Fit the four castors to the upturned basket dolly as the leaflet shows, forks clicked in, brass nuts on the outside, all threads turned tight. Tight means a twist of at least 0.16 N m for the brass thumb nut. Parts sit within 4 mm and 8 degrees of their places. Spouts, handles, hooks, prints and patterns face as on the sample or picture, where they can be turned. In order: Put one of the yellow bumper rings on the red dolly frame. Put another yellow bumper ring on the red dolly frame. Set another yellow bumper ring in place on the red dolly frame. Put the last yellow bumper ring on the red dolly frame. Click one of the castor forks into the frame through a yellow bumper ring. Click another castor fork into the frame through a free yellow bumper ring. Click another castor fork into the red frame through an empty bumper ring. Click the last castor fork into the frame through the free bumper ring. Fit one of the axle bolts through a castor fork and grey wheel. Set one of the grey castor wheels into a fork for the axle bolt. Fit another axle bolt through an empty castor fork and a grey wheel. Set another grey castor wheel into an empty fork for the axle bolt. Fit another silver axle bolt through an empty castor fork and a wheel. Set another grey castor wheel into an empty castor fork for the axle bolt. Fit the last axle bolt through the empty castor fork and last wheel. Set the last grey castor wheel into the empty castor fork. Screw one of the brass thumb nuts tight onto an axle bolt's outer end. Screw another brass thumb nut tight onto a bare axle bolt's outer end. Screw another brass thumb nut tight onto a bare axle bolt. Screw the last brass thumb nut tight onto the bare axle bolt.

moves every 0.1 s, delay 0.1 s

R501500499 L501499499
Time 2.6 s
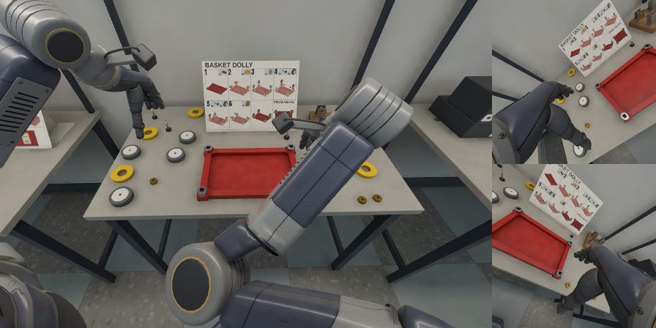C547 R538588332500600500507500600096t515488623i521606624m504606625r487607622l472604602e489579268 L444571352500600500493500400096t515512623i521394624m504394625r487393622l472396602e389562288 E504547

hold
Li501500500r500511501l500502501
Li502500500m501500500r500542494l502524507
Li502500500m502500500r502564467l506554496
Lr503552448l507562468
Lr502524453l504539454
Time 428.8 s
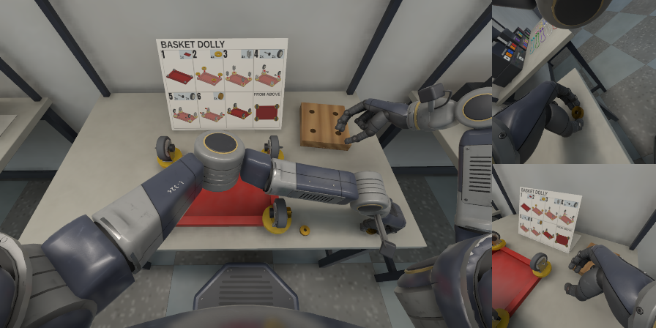C557 R566601338443582490483500599029t515525625i524569625m506569625r490540566l478539560e608607256 L590645289500600500400500500024t515474624i524435626m507435626r490460566l479461559e487581303 E500557

Lt500501500i500503499m500506499
Lt501494498i500504498m500503498
Lt501486496i499506497m499504497r500500497l500500498
Lt502482496i499507498m499504498l501500497
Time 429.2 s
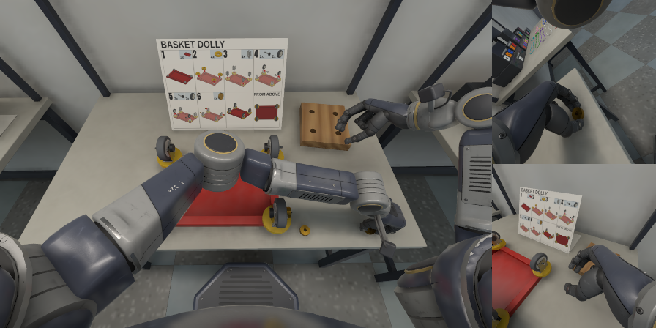C557 R566601338443582490483500599029t515525625i524569625m506569625r490540566l478539560e608607256 L590645289500600500400500500021t515475624i524438625m507439625r490460566l479461559e487581303 E500557

Lt501484496r500500497
Lm500505498r500500497l501499497
Lt502485496i498509497m500507497r500500497
Lt502484495l500500498
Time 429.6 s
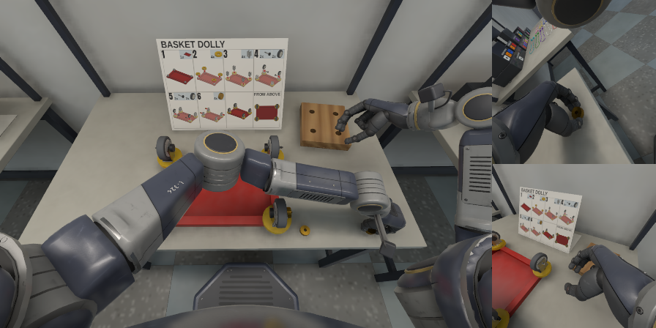C557 R566601338444582490483500599029t515525625i524569625m506569625r490540566l478539560e608607256 L590645289500600500400500500019t514472624i524438626m506438625r490460562l479460556e487581303 E500557

Lr500500497l500500498
L499497499l500500498
L499493499
L497485499r500499498l500499498
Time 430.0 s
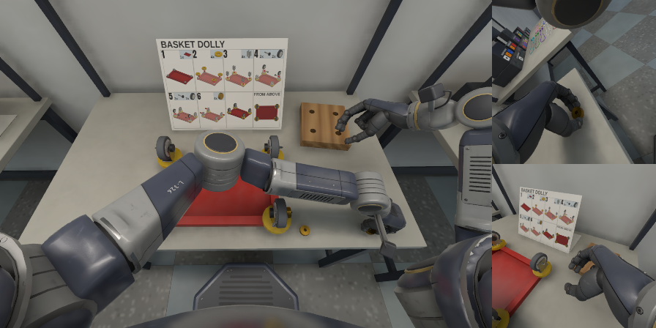C557 R566601338443582490483500599029t515525625i524569625m506569625r490540566l478539560e608607256 L590645289500600500400500500019t514472624i524438625m506438625r490460559l479460553e487581303 E500557

L494479497
L485476494e489487511
L475476492r499499499l500499499e481487515
L464481489e472491517
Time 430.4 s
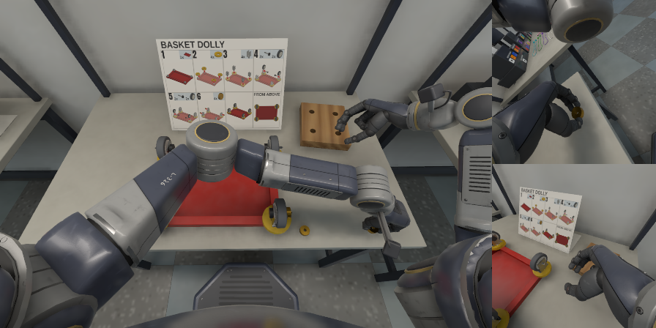C557 R566601338443582490483500598029t515525625i524569625m506569625r490540566l478539560e607607256 L585636288500600500400500500019t514472624i524438625m506438625r490459557l478459552e484578306 E500557

L456486485e467496516
L451491483r500499499e464499514
L450495483e463501511
L449498483e461502509
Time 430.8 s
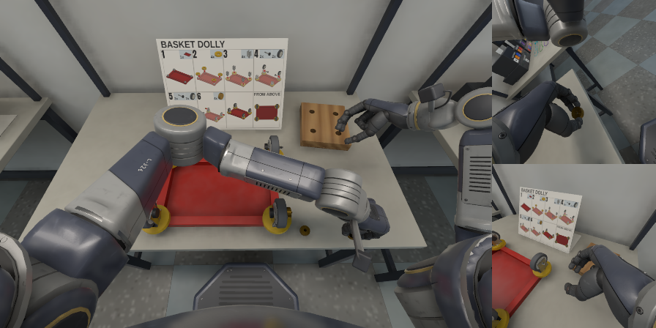C557 R566601338443582490483500599029t515525625i524569625m506569625r490540566l478539560e608607256 L566631282501600501400501500019t514472624i524438625m506438625r490458556l478458551e470575313 E500557

L449498482e462503506
L449498482e461504504
L449498483e461503501
L449499483e460502499
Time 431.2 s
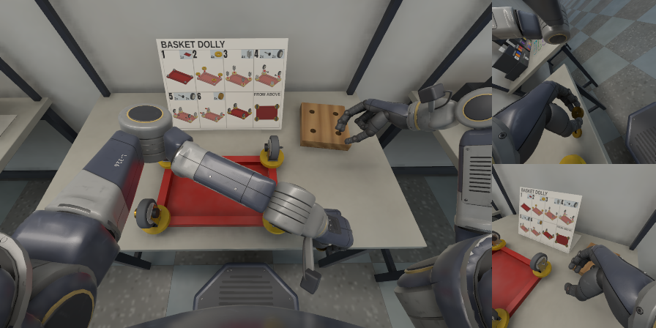C557 R566601338443582490483500599029t515525625i524569625m506569625r490540566l478539560e608607256 L545630275501600501400501500019t514472624i524438625m506438625r490458556l478458551e453576316 E500557

L450498483e460502497
L455498484e464501495
L462499487e468500494
L474499491e477499495
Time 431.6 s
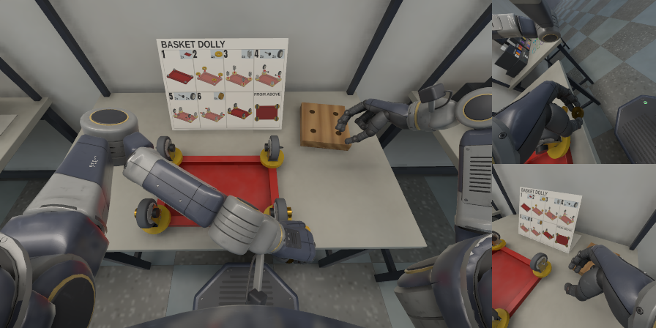C557 R566601338443582490483500599029t515525625i524569625m506569625r490540566l478539560e608607256 L524629268501600501400501500019t514472624i524438625m506438625r490458556l478458551e436577315 E500557

L484499494e486498497
L493500496
L498500498
hold
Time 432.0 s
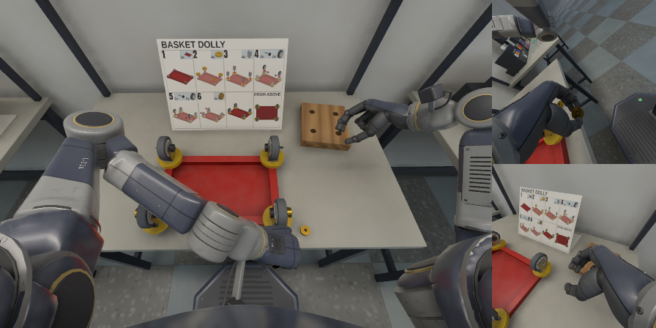C557 R566601338443582490483500599029t515525625i524569625m506569625r490540566l478539560e608607256 L519629266500600501400500500019t514472624i524438625m506438625r490458556l478458551e429577313 E500557

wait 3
L499500500
L499501500
hold
hold
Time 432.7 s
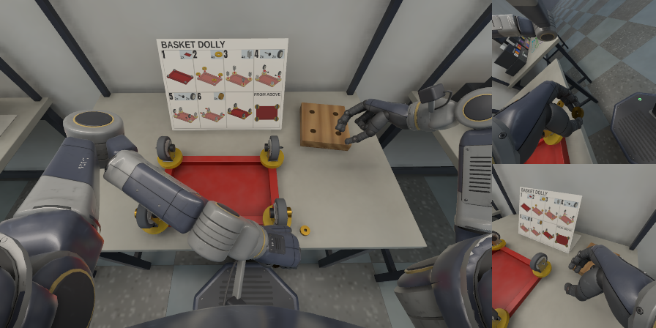C557 R566601338443582490483500599029t515525625i524569625m506569625r490540566l478539560e608607256 L519629267500600501400500500019t514472624i524438625m506438625r490458556l478458551e429577313 E500557

hold
B500503500
Lt503484495i498510497r500499500 B500513500
B500527500
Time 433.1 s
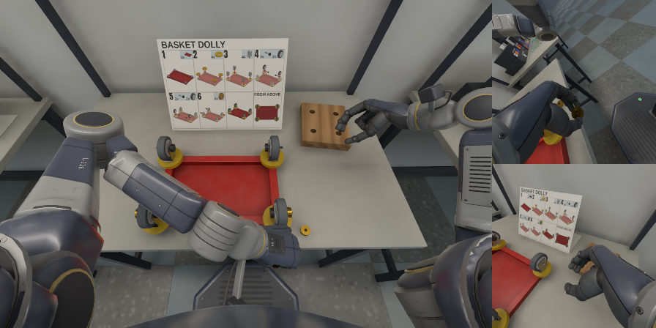C557 R566601338443582490483500599029t515525625i524569625m506569625r490540566l478539560e608607256 L518630267500600501400500500019t514472624i524438625m506438625r490458556l478458551e428577313 E500557

B500541500
L494499499 B500552501
B500558501
B500560500
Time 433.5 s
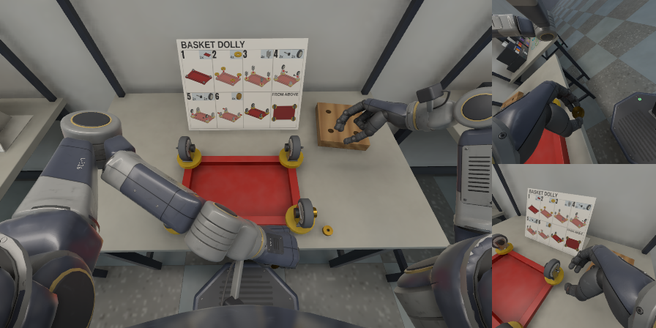C557 R565601338444582490483500598029t515525625i524569625m506569625r490540566l478539560e611607256 L518629267500600501400500500019t515472624i523437626m506439625r490457556l478458551e430577313 E500557

B500559500
B500554500
B500546501
Lt501484496m500505498 B500535501
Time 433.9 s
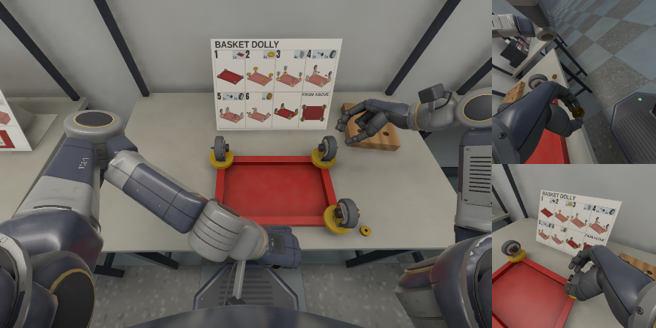C557 R566601338444582490483500599029t515525625i524569625m506569625r490540566l478539560e609607256 L519629267500600501400500500018t515472624i523437626m506439625r490457556l478458551e429577313 E500557

B500522500
hold
hold
hold
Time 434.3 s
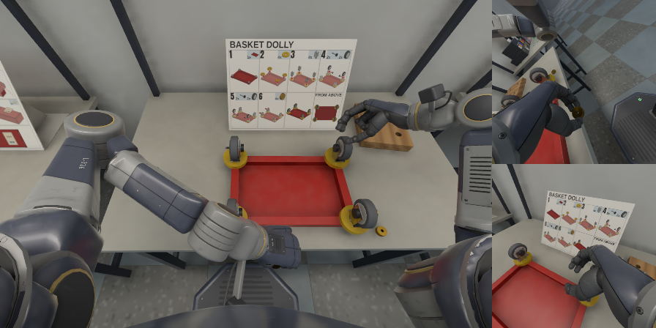C557 R567601338444582490483500599029t515525625i524569625m506569625r490540566l478539560e609607256 L519629267500600501400500500019t515472624i523437626m506439625r490457556l478458551e430577313 E500557

hold
hold
hold
hold
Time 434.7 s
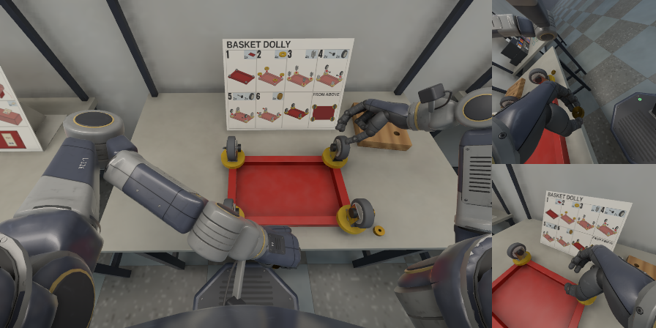C557 R566601338443582490483500599029t515525625i524569625m506569625r490540566l478539560e608607256 L518629267500600500400500500019t515472624i523437626m506439625r490457556l478458551e429577313 E500557

hold
hold
hold
hold
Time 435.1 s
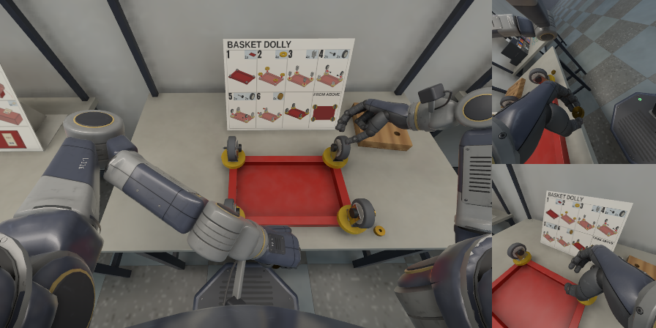C557 R566601338443582490483500599029t515525625i524569625m506569625r490540566l478539560e608607256 L519629267500600501400500500019t515472624i523437626m506439625r490457556l478458551e428577313 E500557

Re511489494
Re521478488
Re523472486
Re522470487
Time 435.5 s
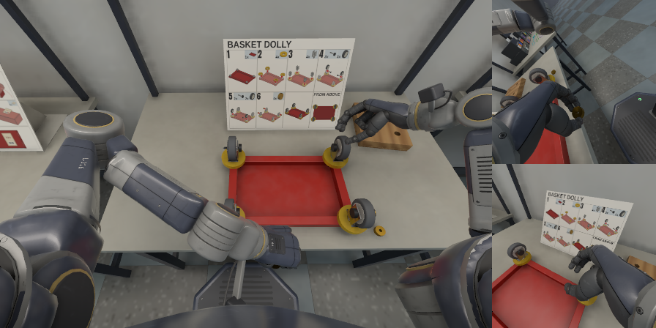C557 R566601338444582490483500598029t515525625i524569625m506569625r490540566l478539560e612602253 L519629267500600501400500500019t515472624i523437626m506439625r490457556l478458551e429577313 E500557

Re521467488
Re519466489
Re516466491 Lm500504499
Re511474494
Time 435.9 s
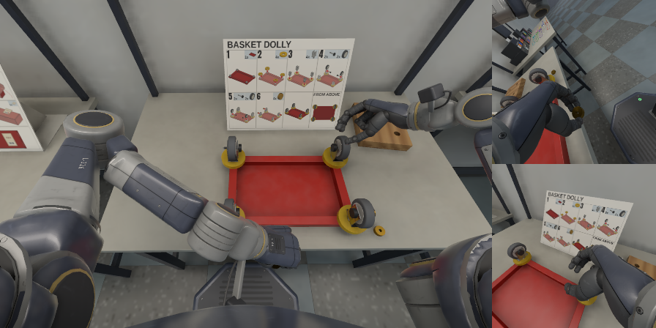C557 R566601338444582490483500598029t515525625i524569625m506569625r490540566l478539560e621588248 L519629267500600501400500500019t515472624i523437626m506439625r490457556l478458551e429577313 E500557

hold
hold
hold
R499494499499501501500t500499500i500501500m500501500 L499495501499498500500
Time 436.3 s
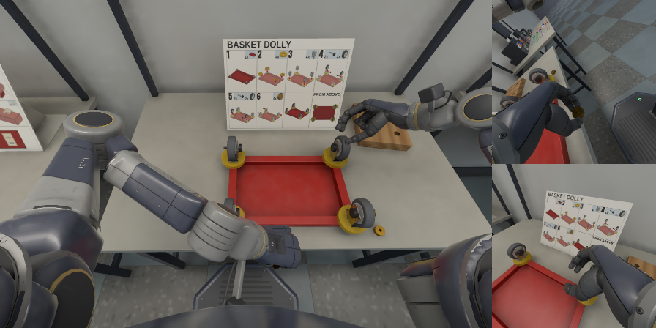C557 R566601338443582490483500599029t515525625i524569625m506569625r490540566l478539560e624581246 L519629267500600501400500500019t514471624i523437626m506439625r490457556l478458551e429577313 E500557

R499486499497502502500 L499489503498496501500
R499474499495503504500 L498481507496493501500
R499464500492505506500e506476510 L498473511495489502500
R497457500490506507500e506470514 L498465515493486503500
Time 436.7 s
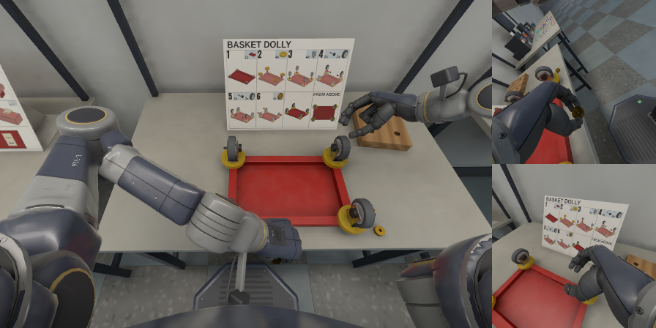C557 R566593338439578488486505599031t514524625i524570625m506570625r490540566l478539560e625578248 L518623269499600496400498492019t514471624i523437626m506439625r490457556l478458551e427575313 E500557

R493456501489507508500e505470514 L498460517492485503500
R482464502488507509500 L497458518492484503500
R471475503488507510500 L497458518492483503500e496477502
R459487505488507509500 L497459518491483503500e496475501
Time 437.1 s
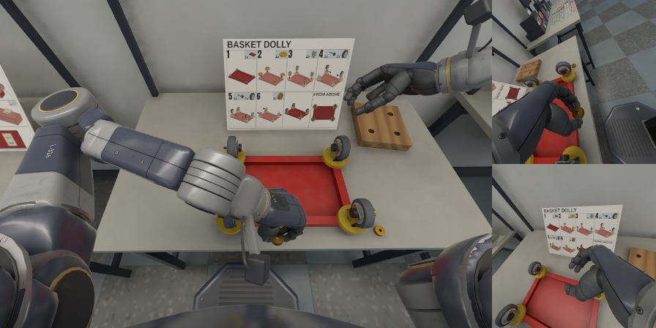C557 R560576339428567482495521598031t514524625i524570625m506570625r490540566l478539560e627566254 L517606276497599484405492469019t514471624i523437626m506439625r490457556l478458551e426567315 E500557

R451496506488507509500 L497461518491484503500
R447500506488508509500e493489529 L497466517491484503500
R447501506488508509500e492489529 L496473517491484503500
R446501506489508509500e489490532 L495483517491484502500
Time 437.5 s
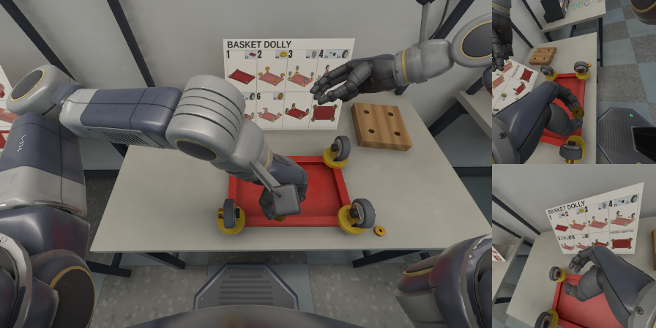C557 R542574341419555479501537593031t514524625i524570625m506570625r490540566l478539560e625561265 L517591283498596471415483451019t514471624i523437626m506439625r490457556l478458551e424557315 E500557

R447502506489508509500e486490534 L494491517491484502500
R449504506488507509500e485493533 L493496516491484502500
R454509505488508509500e484497530 L493499516491484501500
R464519504488508509500e488506521 L494501516491484501500
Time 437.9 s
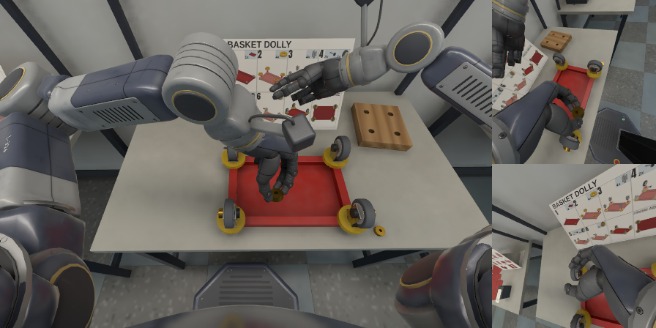C557 R516575345410538480505555583031t514524625i524570625m506570625r490540566l478539560e620556279 L514586291505590457432472433019t514471624i523437626m506439625r490457556l478458551e421555313 E500557

R476530502488508509500e491516513 L494501516491484502500
R488542500488508509500e497525503 L494501516491484502500
R496551498489508509500e499533496 L494501515490484501500
R500555498488508509500e500539491 L493500515490485501500
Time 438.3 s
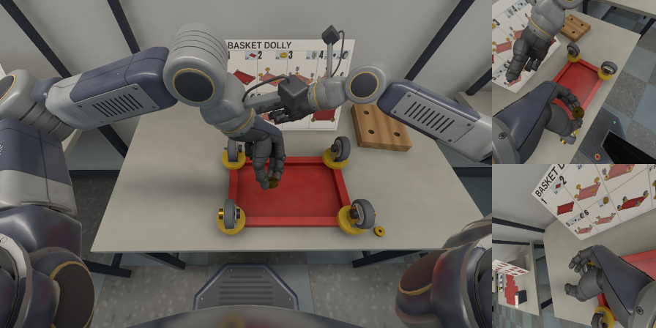C557 R507590346403522486505570571031t514524625i524570625m506570625r490540566l478539560e616562285 L512587298515583447450460423019t514471624i523437626m506439625r490457556l478458551e417556311 E500557

R501554498488507509500e496541490 L492500516491485500500
R500554498489507508500e494542488 L491501515490484500500
R499552498490507507500e491540488 L490500515490484500500
R497546498491506506500e490534490 L490500514490485500500
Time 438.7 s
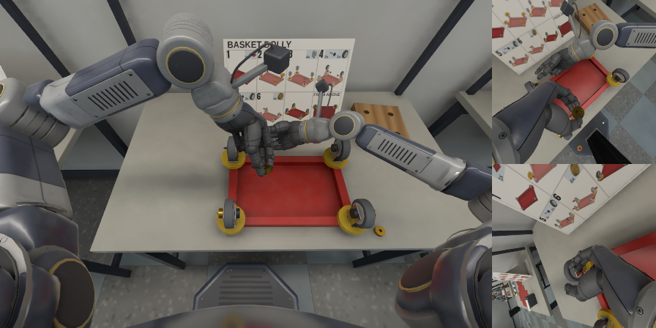C557 R507613346400506494502582557031t514524625i524570625m506570625r490540566l478539560e615580280 L509586305529574439469447421019t514471624i523437626m506439625r490457556l478458551e412559309 E500557

R496537498493504505500e490527493 L490501514490485499500
R496524499 L490501514490485499500
R497513499499501500500 L490501514489484500500
L490500514489484500500
